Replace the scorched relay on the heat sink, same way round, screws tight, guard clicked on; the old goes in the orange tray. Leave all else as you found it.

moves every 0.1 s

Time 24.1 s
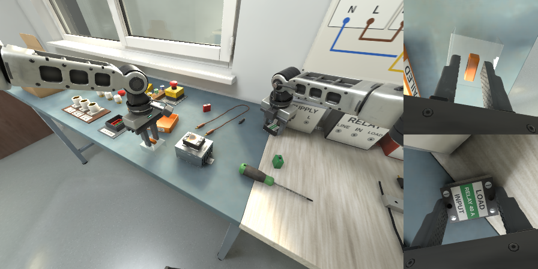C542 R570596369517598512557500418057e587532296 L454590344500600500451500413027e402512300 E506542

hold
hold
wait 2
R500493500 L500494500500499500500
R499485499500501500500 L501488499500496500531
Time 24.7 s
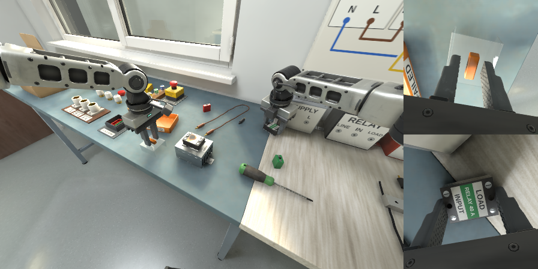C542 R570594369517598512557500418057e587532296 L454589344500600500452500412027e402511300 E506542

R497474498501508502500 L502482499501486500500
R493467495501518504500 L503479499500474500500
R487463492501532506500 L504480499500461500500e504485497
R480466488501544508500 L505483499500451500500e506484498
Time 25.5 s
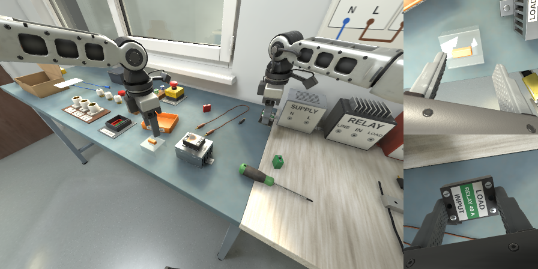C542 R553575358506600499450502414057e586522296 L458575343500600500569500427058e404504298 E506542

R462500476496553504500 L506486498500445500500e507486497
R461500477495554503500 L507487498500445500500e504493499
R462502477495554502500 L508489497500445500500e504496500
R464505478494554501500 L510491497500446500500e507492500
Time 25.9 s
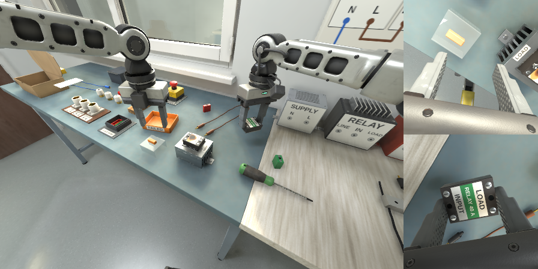C542 R536575348498600490403496475057e583522297 L462569342500600500600500499058e406500297 E506542

R469514481492553499500 L512491496500446500500e511488500
R475522484491551498500 L513492496500446500500e508493501
R482529489493541498500 L513493496500447500500
R488531493495529499500 L512494497500451499500
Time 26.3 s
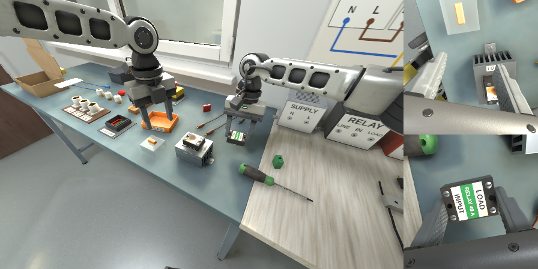C542 R526585342491598483408499540057e581526299 L467566340500600500571500570058e410496298 E506542

R494530496497516499500 L509495498500462499500
R498527499499507500500 L505497498500476500500
R500519500 L502498499500488500500
R501512500500500500513
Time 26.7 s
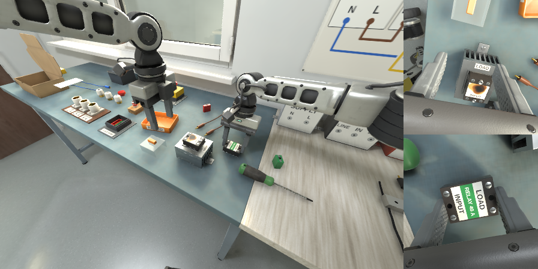C542 R526595341490598482413500549057e580532299 L469565339500600500546500589058e412494297 E506542

R500506500
hold
hold
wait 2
R500493500 L508501497
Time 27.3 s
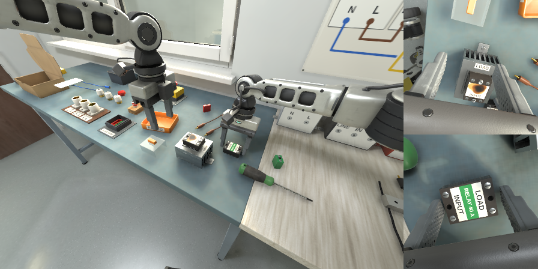C542 R525596341490598482413500549070e580533299 L469565340500600500546500589058e412494298 E506542

R501485500 L518502493
R506471500501499500500 L533503488e523494507
R511460499502497500484 L545503484e534492509
R521452498503494500500 L553504481e541494510
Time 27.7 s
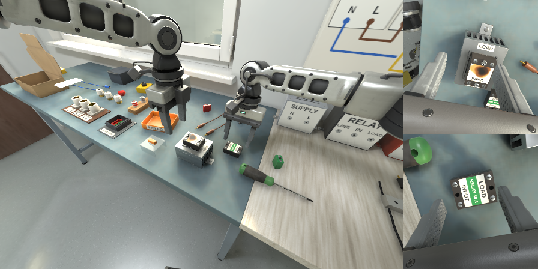C542 R528585341490598483412499547054e583527298 L482566335500600500547500589058e422492300 E506542

R532453496504492499500 L556504480e544497509
R544462495505491499500 L557505480e546498507
R553473494505490499500 L557504480e548500505
R560482493504490498500 L557504480e548502502
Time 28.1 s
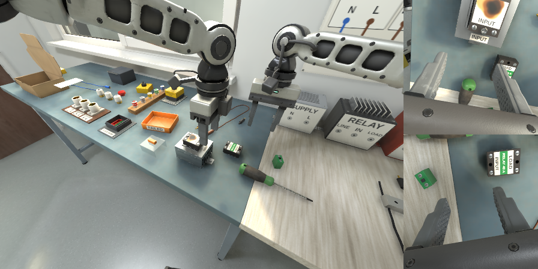C542 R545568339493599489406497535054e595519290 L506568327500600500546500589058e442491304 E506542

R563487493504490498500 L556504480e549505499
R564489492505490498500 L556505479e550508497
R564489492505490498500 L556505480e550510494
R563489493504491498500 L554504481e549512491
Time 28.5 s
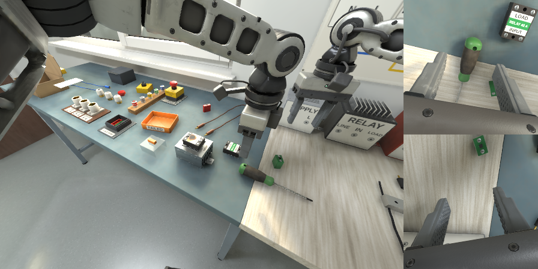C542 R573563336497600496402498521054e610518277 L530570318500600500546500589058e463494302 E506542

R558490494503492498500 L550504482e545513488
R543492495503493498500 L537503486e534511490
R527495497502495498500 L524502491e521508493
R512498499 L510500497e509504497
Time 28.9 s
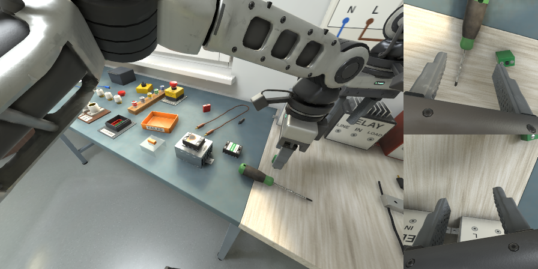C542 R592560334499600500401499510054e616519268 L547571312500600500546500589058e478499298 E506542

R504500500 L503500500e502501499
hold
L500500500
L499501500
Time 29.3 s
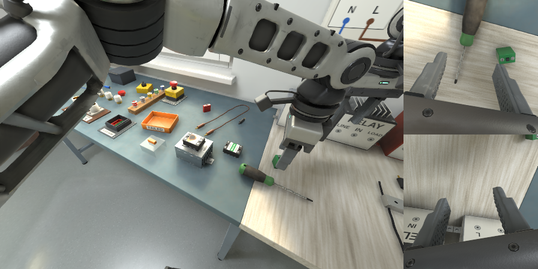C542 R593559334500600500401500510054e617519267 L548571312500600500546500589058e479499298 E506542

L498506501
L496513501
L493525501500501500500
L490536502500502500500
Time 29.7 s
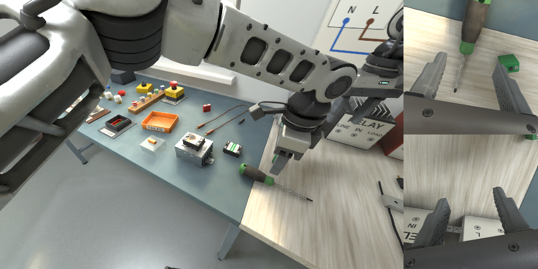C542 R593559334500600500401500510054e617519267 L546579312500600500547500588058e478501300 E506542

R500500500 L489539503
L490537503500501500500e495522512
L494532501
L497526500
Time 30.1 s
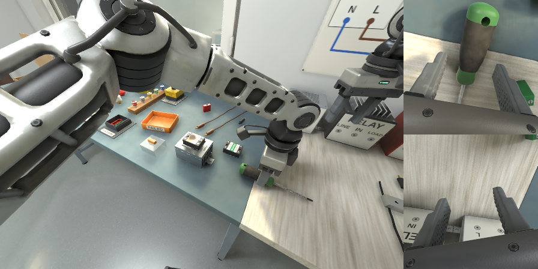C542 R593559334500600500401500510054e617519267 L542594313500600500549500587058e477509304 E506542

L499517500e500515505
L500510500e498513505
hold
hold
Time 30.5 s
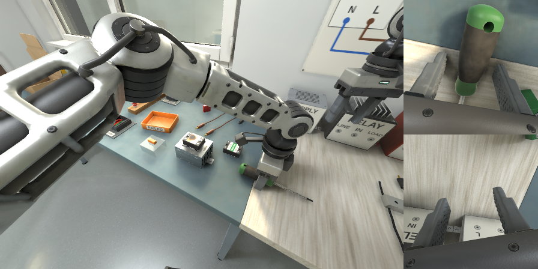C542 R593559334500600500401500510054e617519267 L542598313500600500549500587058e476514306 E506542

hold
L500500500500500500460
L500500500500500500460
L500500500500500500460
L500500500500500500469
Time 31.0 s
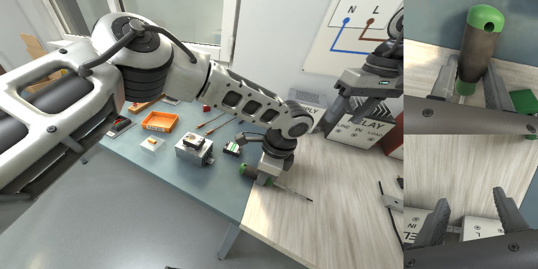C542 R593559334500600500401500510054e617519267 L542598313500600500549500587031e476514306 E506542

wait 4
L500494500
L500486500
L500475500
L500465500
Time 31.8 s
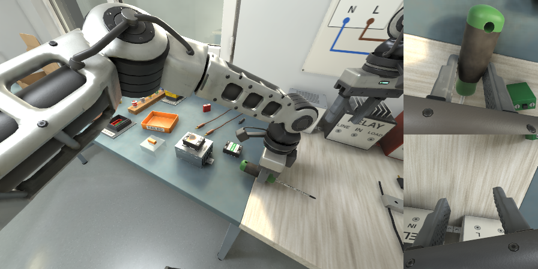C542 R593559334500600500401500510054e617519267 L542592313500600500549500587031e475511305 E506542

L500460500500501500500
L498460500499504499500e491480497
L494465502500514496500e483482501
L490471503500524493500e473488506
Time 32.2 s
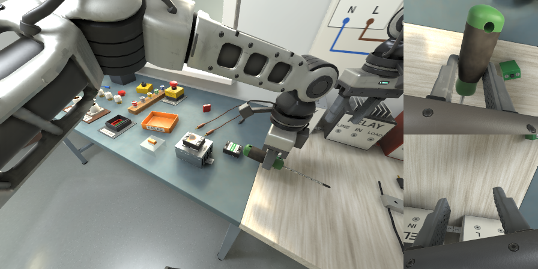C542 R593560334500600500401500510054e617519267 L541576313503600500556498583031e470503305 E506542

L486478505502535490500e463496511
R498499500 L483482506503542488500e456502513
R492496498501500502500 L481484506506545487500e454506512
R482492497501500506500 L481485505508546486500e454509509
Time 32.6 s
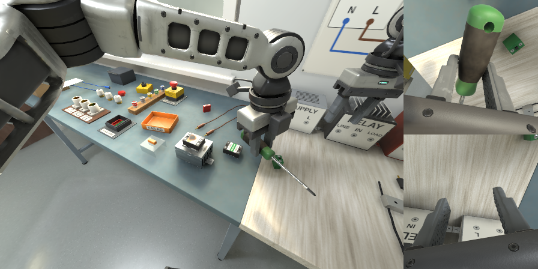C542 R592559333499600500401499510054e617519267 L534567315519598499591483538031e452503309 E506542

R466485494501500511500 L481484505510545486500e455512507
R451478492501500514500 L481484506512544486500e456515505
R443474490502500516500 L481483506514544486500e458516502
R441473489502500518500 L481483505517543486500e459517499
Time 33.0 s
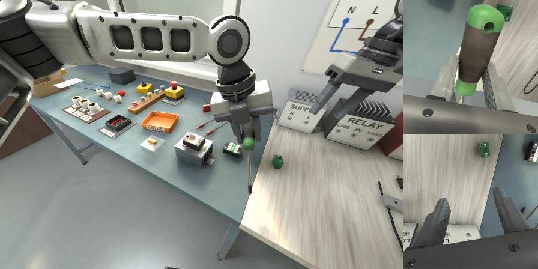C542 R573551330480598502403480510054e616517268 L526560318538592497588462471031e433509311 E506542

R441472489502500518500 L481483505519542485500e461519497
R440471490502500518500 L481483506521541485500e462520495
R440472490501500518500 L481483506523540485500e467522494
R441472489501500519500 L481483506524539485500e468522492
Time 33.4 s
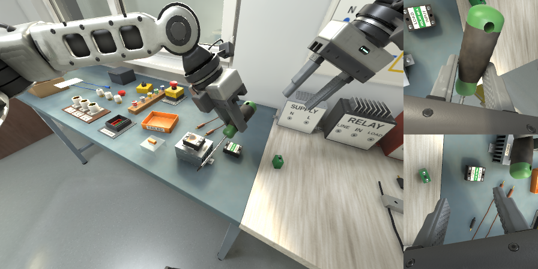C542 R547538326455589505411455509054e614515270 L518553320556583495544466417031e417517309 E506542

R443472489502500518500 L482484505525536485500e472521491
R448474491502500516500 L483484505525532486500e474519490
R460480493501500513500 L487488504520524489500e482514492
R475487496501500509500 L492493502513516493500
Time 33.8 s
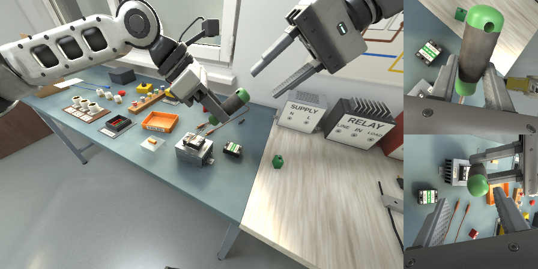C542 R526528321436577507424436508054e611514274 L511547322569572493497494400031e407525305 E506542

R489494498 L497496501507508496500
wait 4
L500500500
hold
R501501501
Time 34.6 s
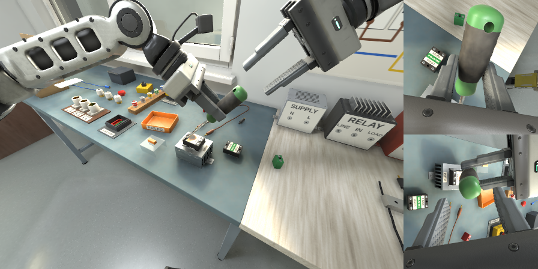C542 R523526321434574507426433508054e610514275 L510546322571570493489500401031e405527305 E506542

hold
hold
hold
R496505500
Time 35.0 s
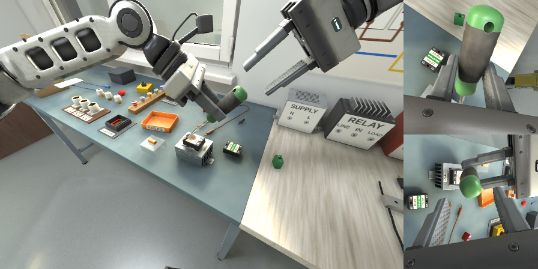C542 R523527321434574507426433508054e610514275 L510546322571570493490500401031e405527305 E506542

R490510500
R482518501
R477524502
R476525502
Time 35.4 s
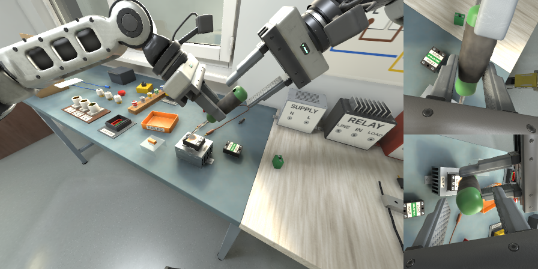C542 R515535322434575507426433508054e608516278 L510546322571571493490500401031e405527305 E506542

R480522502
R487515501
R492509500
hold
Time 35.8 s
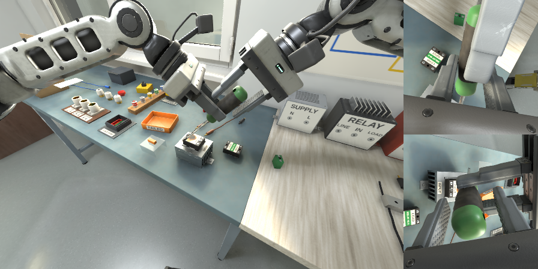C542 R510541322434574507426433508054e606518281 L510546322571570493490500401031e405526305 E506542

hold
hold
R500500501500500500460
R500500501500500500460
R500500500500500500460
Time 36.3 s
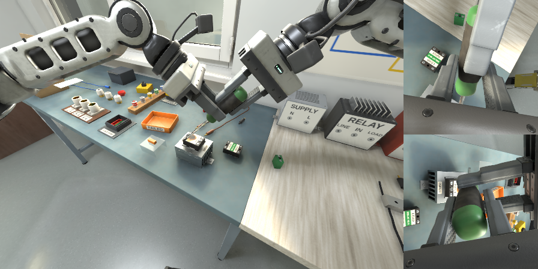C542 R510541322434575507426433508029e606518281 L510545322571570493490500401031e405526305 E506542

R499499499500500501490
R499499500500500501490
R499499500500500500490
hold
hold
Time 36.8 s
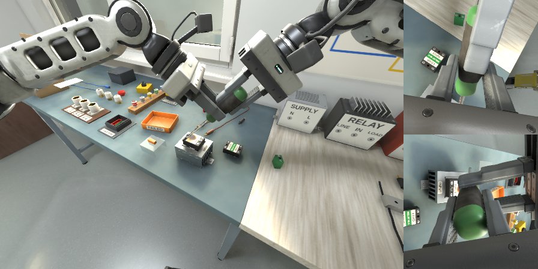C542 R510541322434575507426434508029e606518281 L510545322571570492489500401031e405526304 E506542

hold
hold
L501501500500500501525
hold
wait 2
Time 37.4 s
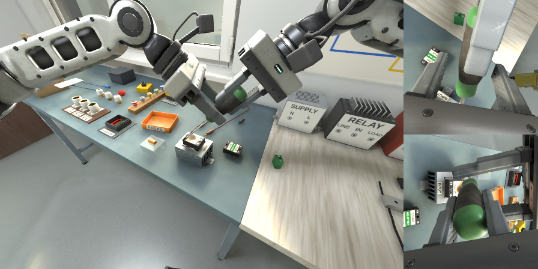C542 R510541322434575507426433508029e605518281 L510546322570571492489500401056e405526305 E506542

L497498500
L493493500
L485486502
L476480504500501500500
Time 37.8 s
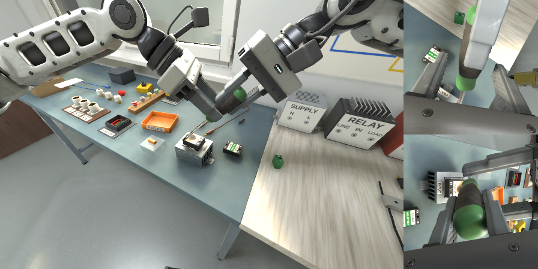C542 R510541322434575507426433508029e605518281 L507543323570571493490500401056e403526303 E506542

R499499501498502499500e498493500 L468484510500503500508
R495498504495506497500 L463496519500507501500
R489497508490512492500 L459512528501511502500
R483495513484520487500e484486511 L457524534501514503500e497511498
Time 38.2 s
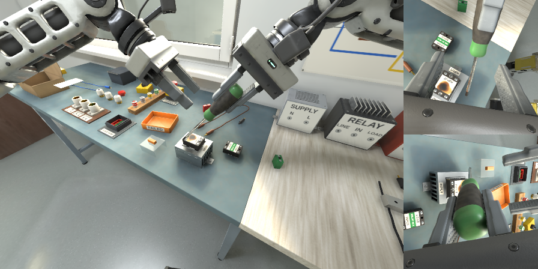C542 R507540324439579507423439520029e601513284 L491540330568572486480500402064e398528300 E506542

R479492516480528484500e454464520 L457530536501515502500e502510502
R477491517480531482500 L458531535500515502500
R476490517483533481500 L464527529500512502500
R477492517485535481500 L476519521501509501500
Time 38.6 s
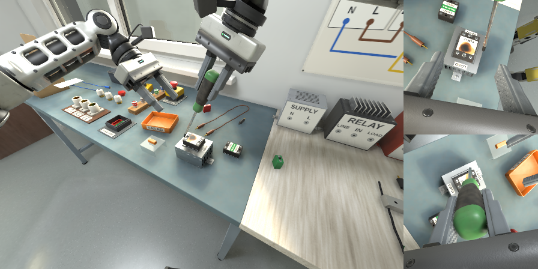C542 R498537331464593504431470566029e579498291 L474553344562573473460499408064e401532302 E506542

R478491517488535481500 L488510512501505501500
R479491516491534482500 L495504505
R481494514494530484500
R485501511497524487500
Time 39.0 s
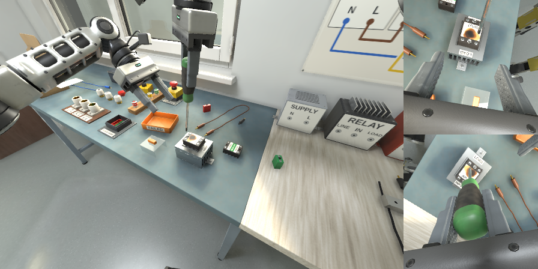C542 R489534337492600500467497594029e549492293 L470555348560574470456500410064e402533303 E506542

R490507508499517491500
R495510505500509496500
R498509502
hold
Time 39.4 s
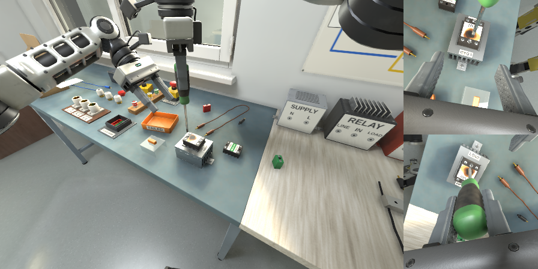C542 R486537339500600500483500599029e540494292 L470555348560574471456500410064e402533303 E506542

hold
hold
hold
R500503502
R500506503
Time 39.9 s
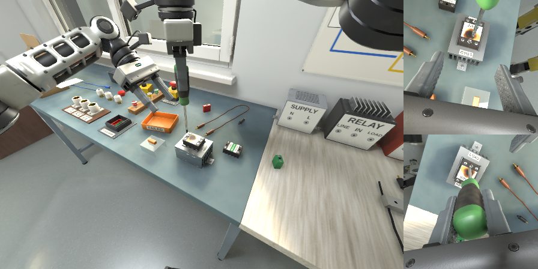C542 R486538340500600500483500598029e540494293 L470555348560574471456500410064e402533303 E506542

R500507502
R500506500
R500506500
R500506500
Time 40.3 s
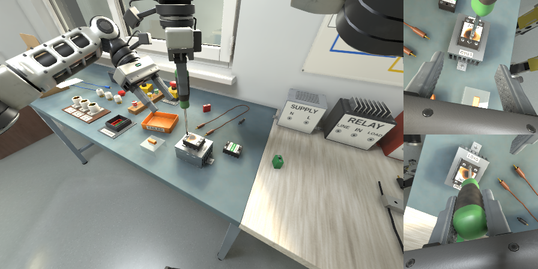C542 R486541340500600500482500598029e540495293 L470555348560574471456500410064e402533303 E506542

R501504500
R500503500
hold
hold
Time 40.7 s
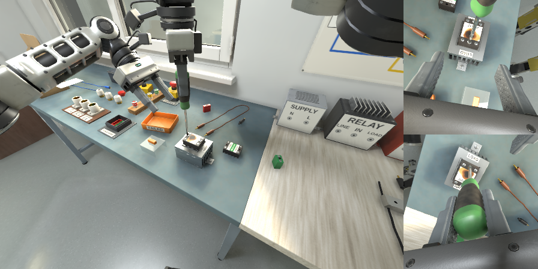C542 R486541340500600500483500598029e541495294 L470555348560574471456500410064e402533303 E506542

R500503500500475500500
R499503500500451500500
R499503500500441499500
R499503500500440499500
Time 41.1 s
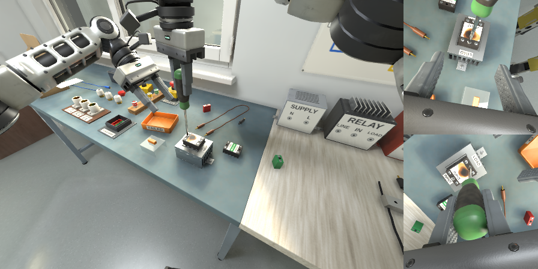C542 R486541340500600500425500566029e541497295 L470555348560574471456500410064e402533303 E506542

R500503499500440500500
R501502499500440500500
R501502500500440500500
R501502500500440500500
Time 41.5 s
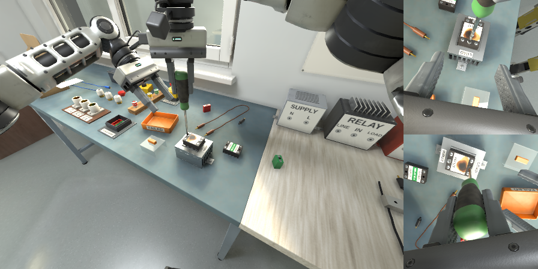C542 R486541340500600500401500485029e542500296 L470555348560574471456500410064e402533303 E506542

R501502500500440500500
R501502500500440500500
R501502500500440500500
R502502501500440500500
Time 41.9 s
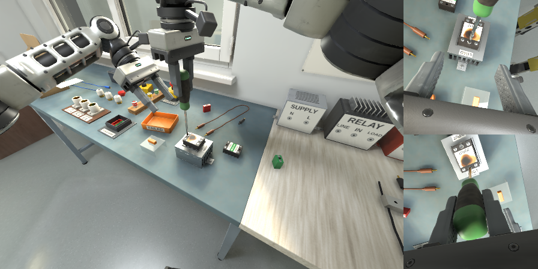C542 R486541339500600500448500414029e543502297 L470555348560574471456500410064e402533303 E506542

R502502501500440500500
R501502501500441500500
R501502501501441500500
R501502501501440500500
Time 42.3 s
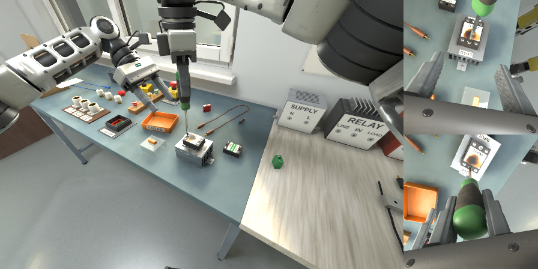C542 R487541340500600500532500405029e543504298 L470555348560574471456500410064e402533303 E506542

R501502502500440500500
R500502502500440499500
R500502502501440499500
R500502502500440500500
